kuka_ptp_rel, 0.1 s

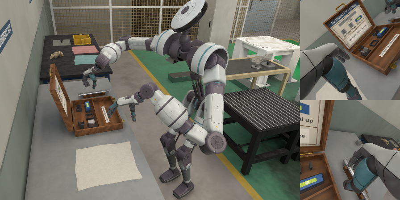R joints 60 78 -45 124 41 -99 104, 577 -497 142, 1 0 -100, 43 -90 1, 47, tips 21 24 153, 30 91 154, 5 91 154. L joints 56 38 -37 132 43 -79 21, 595 46 175, 14 -10 -98, -76 63 -18, 119, tips 22 14 152, 30 -130 154, 6 -130 154. Torso joints 478. Base. Camera 1147 1071 950, -51 -70 -49, -82 57 4

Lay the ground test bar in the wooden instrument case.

R: PTP_REL {A1 -1.10, A2 0.91, A3 0.76, A4 -0.83, A5 1.77, A6 -1.58, A7 5.11}
R: GRIP(46.8)
